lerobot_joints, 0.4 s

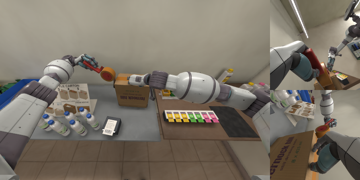R joints 76 47 -78 125 28 -48 2, 644 -10 1083, 69 -4 -72, 21 97 15, 39, tips 20 29 153, 34 89 155, 9 88 155. L joints 76 34 -47 32 152 -113 -86, 744 316 1154, -27 -83 -49, 5 50 -87, 16, tips 22 -41 152, 33 -77 154, 10 -78 155. Torso joints 551. Base. Head 0 46. Camera 130 0 1532, 70 0 -72, 0 -100 0
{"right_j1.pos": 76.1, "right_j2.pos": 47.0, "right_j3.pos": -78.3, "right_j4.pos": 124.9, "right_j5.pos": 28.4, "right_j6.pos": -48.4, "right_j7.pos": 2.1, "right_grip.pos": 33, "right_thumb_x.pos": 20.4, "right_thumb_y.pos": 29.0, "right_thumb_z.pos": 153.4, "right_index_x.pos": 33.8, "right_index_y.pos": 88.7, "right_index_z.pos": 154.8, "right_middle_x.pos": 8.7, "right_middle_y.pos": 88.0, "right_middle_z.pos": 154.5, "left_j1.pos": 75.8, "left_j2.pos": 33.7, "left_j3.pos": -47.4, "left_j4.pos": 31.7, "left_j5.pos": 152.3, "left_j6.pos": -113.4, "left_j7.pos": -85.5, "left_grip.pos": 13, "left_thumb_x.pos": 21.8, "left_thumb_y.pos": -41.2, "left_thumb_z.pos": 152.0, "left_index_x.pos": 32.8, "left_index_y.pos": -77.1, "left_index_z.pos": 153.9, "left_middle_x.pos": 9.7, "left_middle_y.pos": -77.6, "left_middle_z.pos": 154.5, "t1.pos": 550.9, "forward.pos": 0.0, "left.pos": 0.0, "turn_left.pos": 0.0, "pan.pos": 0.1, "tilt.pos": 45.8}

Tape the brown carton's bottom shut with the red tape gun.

{"right_j1.pos": 75.9, "right_j2.pos": 46.9, "right_j3.pos": -78.8, "right_j4.pos": 124.0, "right_j5.pos": 29.0, "right_j6.pos": -47.6, "right_j7.pos": 1.6, "right_grip.pos": 42, "right_thumb_x.pos": 28.3, "right_thumb_y.pos": 20.1, "right_thumb_z.pos": 154.2, "right_index_x.pos": 36.6, "right_index_y.pos": 92.7, "right_index_z.pos": 155.7, "right_middle_x.pos": 9.5, "right_middle_y.pos": 87.1, "right_middle_z.pos": 154.3, "left_j1.pos": 81.3, "left_j2.pos": 34.3, "left_j3.pos": -63.4, "left_j4.pos": 25.9, "left_j5.pos": 165.0, "left_j6.pos": -115.9, "left_j7.pos": -89.9, "left_grip.pos": 0, "left_thumb_x.pos": 23.5, "left_thumb_y.pos": -67.5, "left_thumb_z.pos": 142.6, "left_index_x.pos": 31.0, "left_index_y.pos": -62.4, "left_index_z.pos": 148.4, "left_middle_x.pos": 8.7, "left_middle_y.pos": -65.6, "left_middle_z.pos": 148.8, "t1.pos": 549.0, "forward.pos": 0.1, "left.pos": 0.1, "turn_left.pos": 0.0, "pan.pos": 0.2, "tilt.pos": 45.9}
